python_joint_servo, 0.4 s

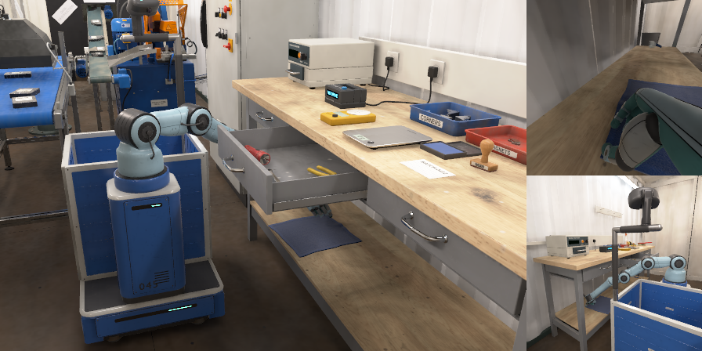R joints -115 92 22 17 115 -54 -16, 20 887 269, -3 57 -82, 99 10 3, 18, tips 18 30 147, 19 80 148, 8 52 87, -12 48 78, -25 47 70. Camera 1983 -120 1301, -88 30 -36, 32 95 0
arm.servo_j([-2.009, 1.610, 0.379, 0.288, 2.004, -0.945, -0.283])
arm.gripper.move(0.018)
arm.move_thumb(0.018, 0.030, 0.147)
arm.move_index(0.019, 0.080, 0.148)
arm.move_middle(0.008, 0.052, 0.087)
arm.move_ring(-0.012, 0.048, 0.078)
arm.move_little(-0.025, 0.047, 0.070)

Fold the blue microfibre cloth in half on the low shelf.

arm.servo_j([-2.010, 1.629, 0.365, 0.280, 2.003, -0.945, -0.283])
arm.gripper.move(0.000)
arm.move_thumb(0.019, 0.045, 0.144)
arm.move_index(0.021, 0.065, 0.145)
arm.move_middle(0.007, 0.052, 0.084)
arm.move_ring(-0.012, 0.048, 0.075)
arm.move_little(-0.025, 0.047, 0.068)
